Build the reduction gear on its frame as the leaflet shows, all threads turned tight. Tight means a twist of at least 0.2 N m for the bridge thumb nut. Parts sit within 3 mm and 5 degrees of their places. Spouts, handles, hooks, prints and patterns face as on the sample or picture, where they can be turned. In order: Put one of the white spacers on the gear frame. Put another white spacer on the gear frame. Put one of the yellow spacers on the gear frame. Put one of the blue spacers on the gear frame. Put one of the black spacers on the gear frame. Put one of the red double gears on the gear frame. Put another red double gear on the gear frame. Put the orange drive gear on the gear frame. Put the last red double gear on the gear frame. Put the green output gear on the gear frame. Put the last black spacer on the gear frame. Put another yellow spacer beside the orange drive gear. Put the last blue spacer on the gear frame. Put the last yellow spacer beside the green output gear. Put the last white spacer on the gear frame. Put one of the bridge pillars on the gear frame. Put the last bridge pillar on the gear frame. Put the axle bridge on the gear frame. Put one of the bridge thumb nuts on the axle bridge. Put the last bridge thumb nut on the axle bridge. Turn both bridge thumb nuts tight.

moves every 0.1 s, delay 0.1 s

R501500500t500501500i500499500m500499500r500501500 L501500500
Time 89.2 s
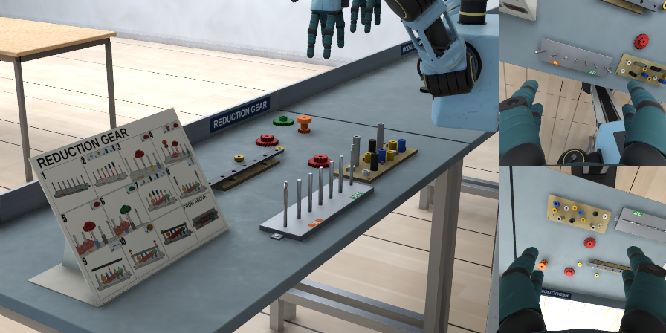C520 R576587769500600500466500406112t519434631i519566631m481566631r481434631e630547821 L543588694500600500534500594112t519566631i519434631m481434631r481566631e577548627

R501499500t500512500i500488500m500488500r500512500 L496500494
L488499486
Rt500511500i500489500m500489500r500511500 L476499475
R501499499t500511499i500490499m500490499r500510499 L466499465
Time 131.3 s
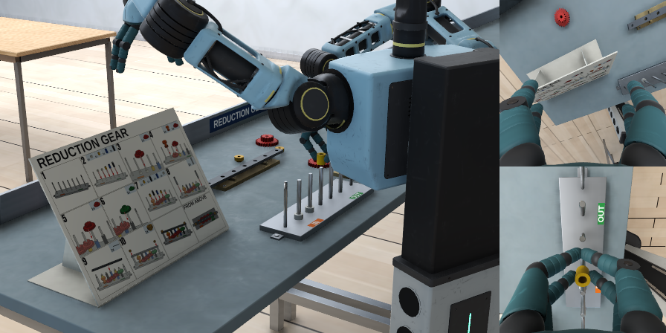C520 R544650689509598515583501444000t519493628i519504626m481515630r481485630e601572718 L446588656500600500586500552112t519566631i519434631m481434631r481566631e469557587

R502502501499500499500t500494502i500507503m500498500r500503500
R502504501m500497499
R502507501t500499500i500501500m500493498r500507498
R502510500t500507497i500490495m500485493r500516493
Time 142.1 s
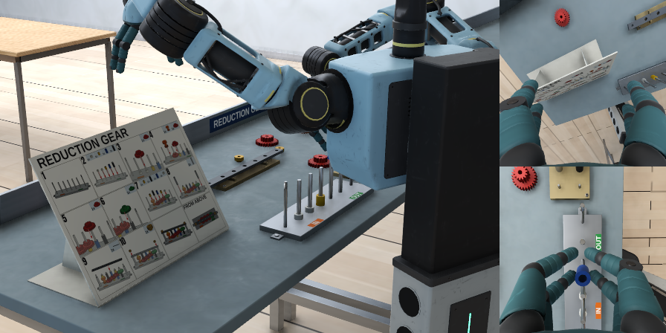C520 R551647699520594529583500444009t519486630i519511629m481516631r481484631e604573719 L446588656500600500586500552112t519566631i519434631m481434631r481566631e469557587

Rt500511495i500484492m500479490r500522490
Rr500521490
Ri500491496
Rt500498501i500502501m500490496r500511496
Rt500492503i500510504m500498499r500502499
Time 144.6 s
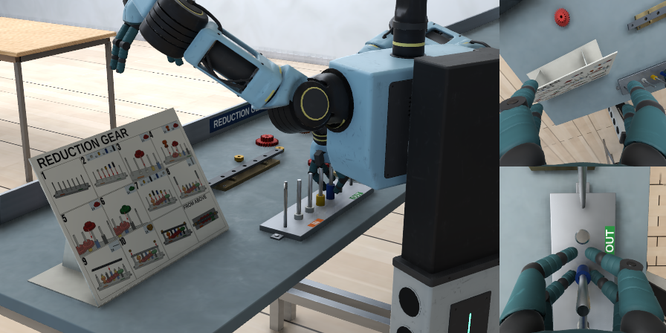C520 R551673699519594528583501444009t519486630i519511629m481516631r481484631e597585720 L446588656500600500586500552112t519566631i519434631m481434631r481566631e469557587

Ri500485492m500479490
Rt500502498i500496497m500485493r500515493
Rt500492502i500509502m500497498r500503498
Rt500486503i500518504m500506500r500494500
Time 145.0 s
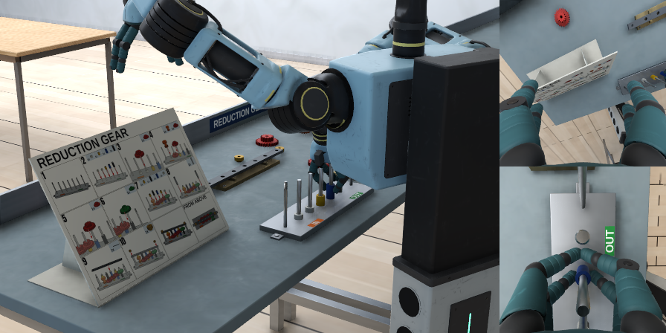C520 R551673699519594529583501444000t519491627i519504626m481515630r481485630e597585720 L446588656500600500586500552112t519566631i519434631m481434631r481566631e469557587

Rt500486504i500518505m500507501r500492501
Rt500491502m500507501r500492501
Rt500497501m500504501r500495501
Rr500498500
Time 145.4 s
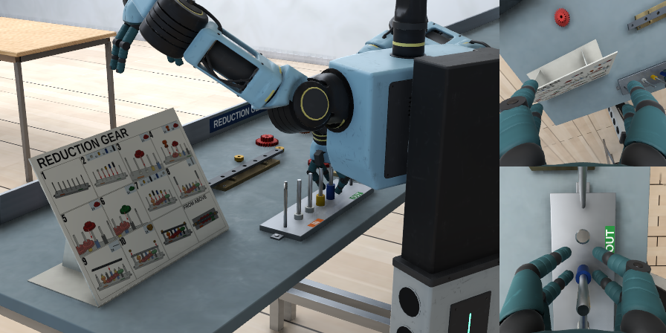C520 R551672699519594529583501444028t519477631i519521631m481522631r481478631e597585720 L446588656500600500586500552112t519566631i519434631m481434631r481566631e469557587

Ri500501500
Rr500501500
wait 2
R501488500
R501476500500501500500e505486499
R501467500499505501500e510481500
R501464501498510502500m500499500
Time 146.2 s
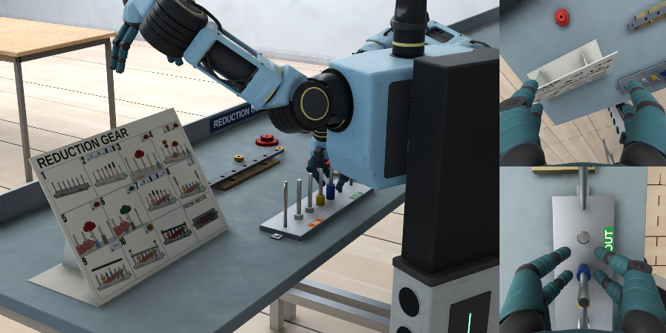C520 R551669699519594528583501444029t519477631i519523631m481523631r481478631e598583721 L446588656500600500586500552112t519566631i519434631m481434631r481566631e469557587

R500459502496515503500
R500455504495519504500
R502452508495521505500
R504452511495522505500e526483501
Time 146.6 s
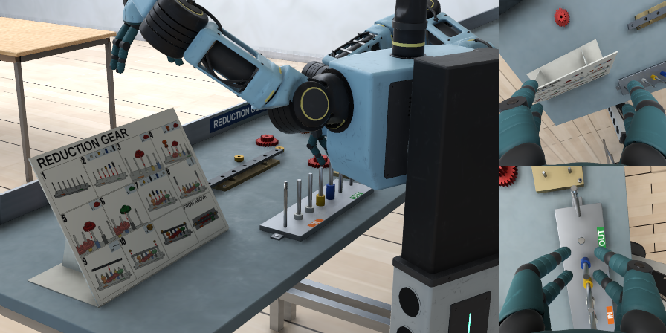C520 R550655700519596522572501431029t519477631i519523631m481522631r481478631e604577721 L446588656500600500586500552112t519566631i519434631m481434631r481566631e469557587

R507458514496520505500
R508465516496518505500
R511473519497515504500
R513479522498514504500
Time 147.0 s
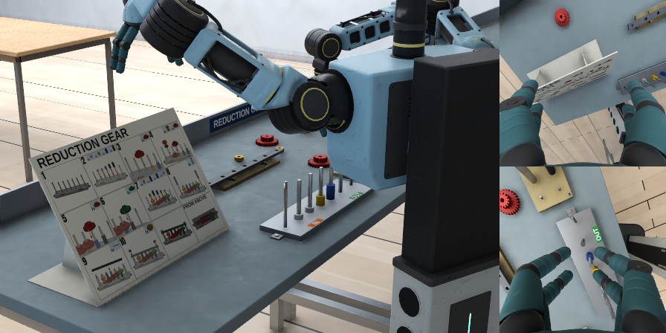C520 R552640704517598512553501415029t519477631i519523631m481522631r481478631e614572722 L446588656500600500586500552112t519566631i519434631m481434631r481566631e469557587

R516486526498515504500
R519491529498516504500
R522496535498518505500e535506502
R525498540498520506500e537507500
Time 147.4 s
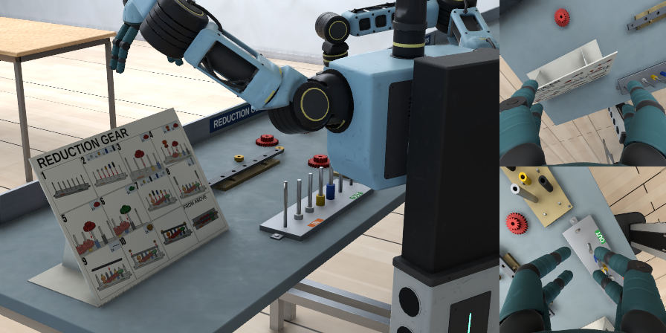C520 R556634713513599506536500407029t519477631i519523631m481522631r481478631e625572723 L446588656500600500586500552112t519566631i519434631m481434631r481566631e469557587

R527499543499521507500e539508498
R528499544499522507500e537510497
R528500543500522507500e534511496
R528501542500521507500e531511495
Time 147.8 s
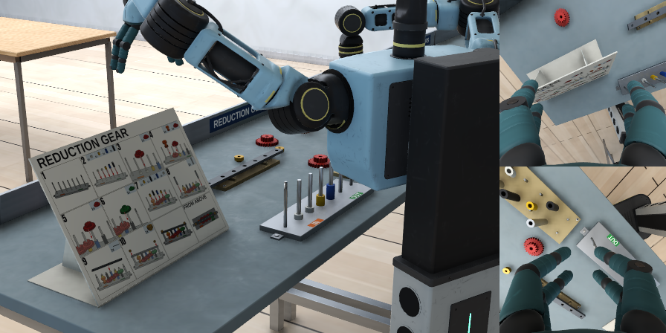C520 R565633728506600501512500401029t519477631i519523631m481522631r481478631e638575722 L446588656500600500586500552112t519566631i519434631m481434631r481566631e469557587

R525504537501519506500
R521508531501517505500
R518516527501517505500
R516524524502518506500
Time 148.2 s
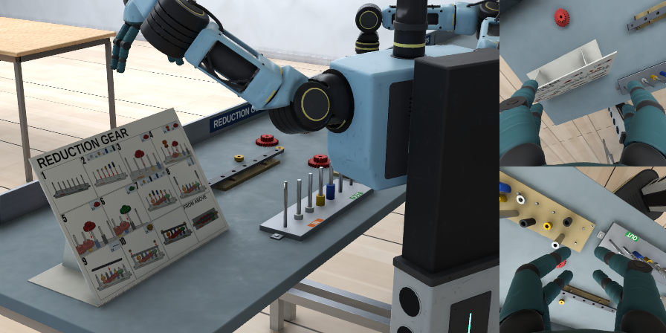C520 R574635742498600500487500401029t519477631i519523631m481522631r481478631e649579721 L446588656500600500586500552112t519566631i519434631m481434631r481566631e469557587

R514534520502519506500
R512540516503520506500
R508541510503520506500
R506538506503519506500e508512498
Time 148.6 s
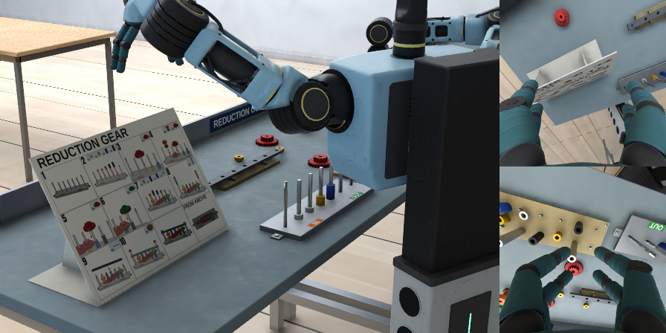C520 R578646750491600503465500406029t519477631i519523631m481522631r481478631e654585720 L446588656500600500586500552112t519566631i519434631m481434631r481566631e469557587

R503533502503516505500e507509498
R502526501503513504500e504506499
R501516500
R501507499
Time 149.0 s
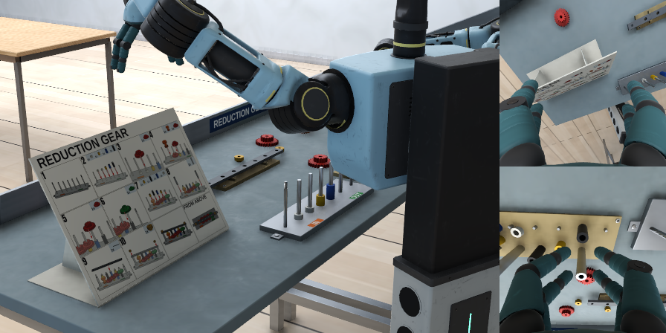C520 R580658752486599509446500416029t519477631i519523631m481522631r481478631e657589719 L446588656500600500586500552112t519566631i519434631m481434631r481566631e469557587

R501501499
hold
hold
R500508500
R500517500500501500500
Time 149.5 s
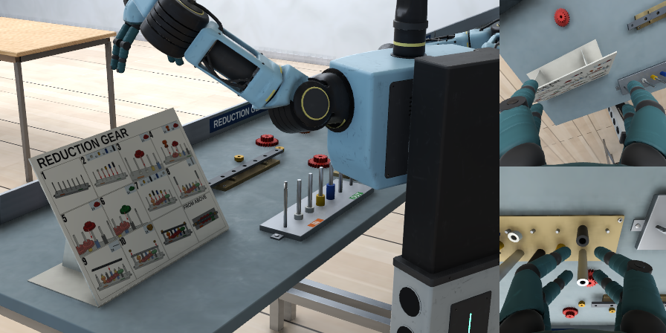C520 R580660752486598510444500417029t519477631i519523631m481522631r481478631e657589719 L446588656500600500586500552112t519566631i519434631m481434631r481566631e469557587

R500523500
R500523500
R500519499
R501514499
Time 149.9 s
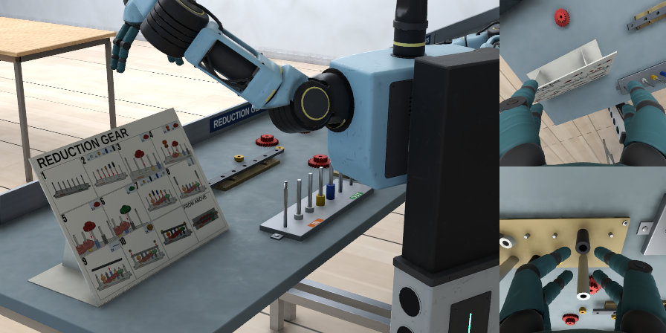C520 R580667752486599510443500418029t519477631i519523631m481522631r481478631e656591720 L446588656500600500586500552112t519566631i519434631m481434631r481566631e469557587

R501508499
hold
hold
hold
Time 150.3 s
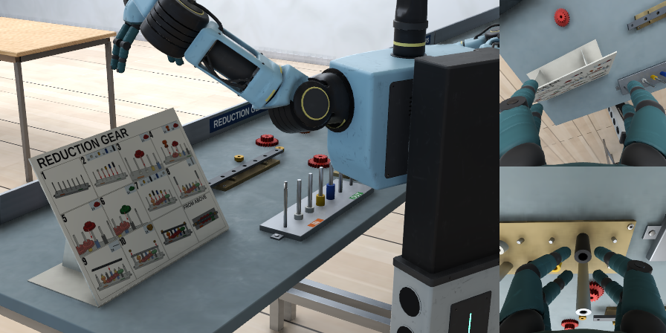C520 R580671752486598510443500418029t519477631i519523631m481522631r481478631e655592720 L446588656500600500586500552112t519566631i519434631m481434631r481566631e469557587

R500501499t500506500i500494500m500494500r500506500
R500502499i500490500r500510500
Rt500506500i500495500r500505500
R501501499t500506500i500495500m500494500r500505500
Rt500504498i500495498m500495498r500503498
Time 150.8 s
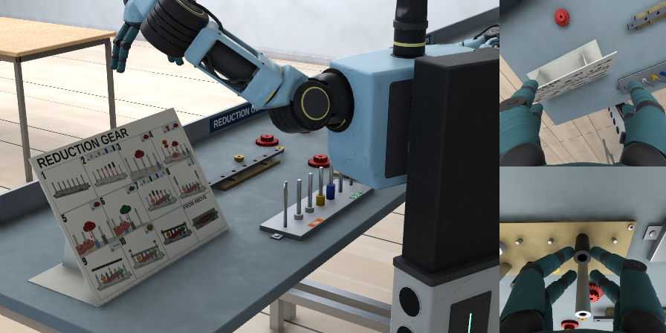C520 R579671752486598510443500418018t519482632i519517631m481517631r481485631e655593720 L446588656500600500586500552112t519566631i519434631m481434631r481566631e469557587

Rt500508496i500486494m500488495r500512495
Rt500513494i500477490m500482491r500519491
Rt500514494i500477489m500482491r500518491
Rt500512496i500480492m500491496r500509496
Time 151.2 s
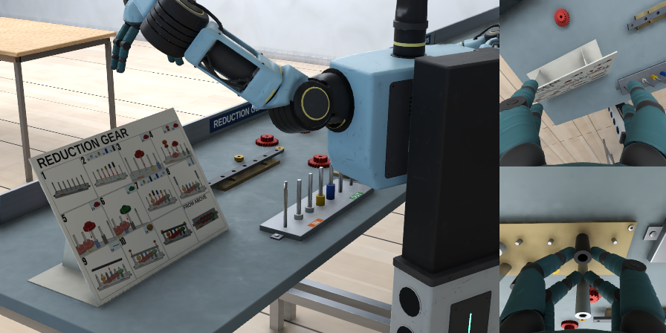C520 R579672752486598510443500418015t519484630i519516631m481507628r481494627e655593720 L446588656500600500586500552112t519566631i519434631m481434631r481566631e469557587

R501497499t500508498i500488496m500498500r500502500
R501487499t500506498i500490496m500500501r500500501
R501475499m500499500
R500464499i500489496e506488496
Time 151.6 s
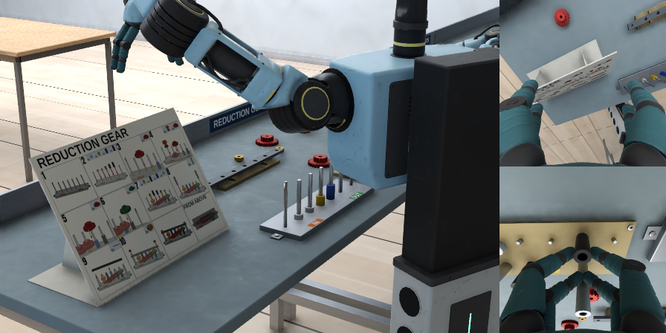C520 R580670752486598510443500418015t519484631i519516631m481507628r481494628e655592720 L446588656500600500586500552112t519566631i519434631m481434631r481566631e469557587

R500458499t500507498i500488496m500497499r500502499e505486496
R500460499500505500500t500509497i500486494m500495497r500505497
R500465498500510500500t500510496i500483493m500493496r500507496
R497468493500515500500t500512496i500481492m500491496r500509496
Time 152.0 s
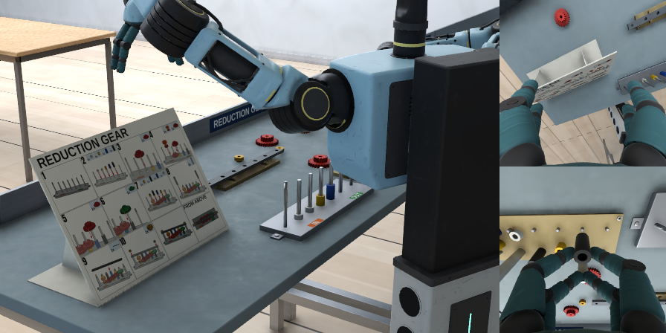C520 R580657752486598510442500419015t519484631i519516631m481507628r481494628e658588719 L446588656500600500586500552112t519566631i519434631m481434631r481566631e469557587

R494468487500518500500t500513495i500479491m500490495r500510495
R491471483500519500500t500511496i500482492m500492496r500508496
R489477480500518500500t500513495i500479491m500490495r500510495
R487483478500517500500t500514495i500477490m500488494r500512494
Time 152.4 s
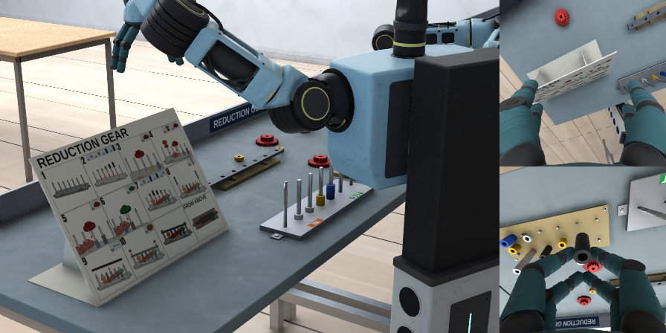C520 R578646749488598513427500432014t519485630i519515631m481506628r481494628e657585718 L446588656500600500586500552112t519566631i519434631m481434631r481566631e469557587

R486487475499517500500e486488504
R484489471499519500500e484485504
R483489468500521500500t500514494i500478489
R482490466500522500500
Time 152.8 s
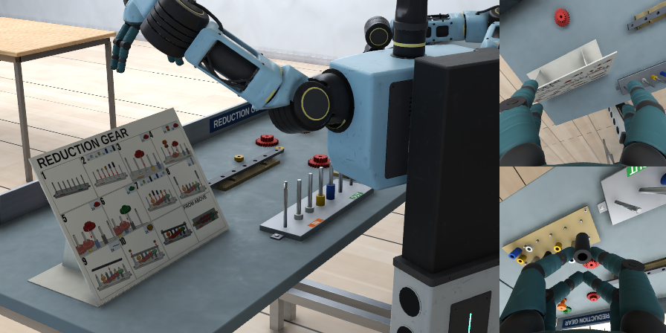C520 R573641741491598515413500450014t519485631i519515631m481506628r481495627e653581719 L446588656500600500586500552112t519566631i519434631m481434631r481566631e469557587

R482490466500522500500
R482490465499522501500
R481490465499522501500
R482492465499522500500
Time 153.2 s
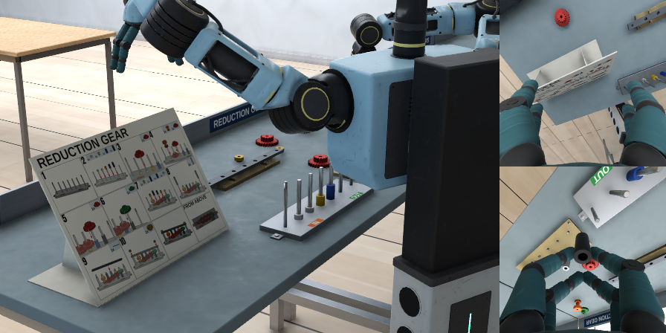C520 R566637728496598517403500475014t519485630i519515631m481506628r481495627e645576721 L446588656500600500586500552112t519566631i519434631m481434631r481566631e469557587

R482495466500521500500
R485501470500519500500e471488501
R488508475500517501500e475492500
R492514481499515501500
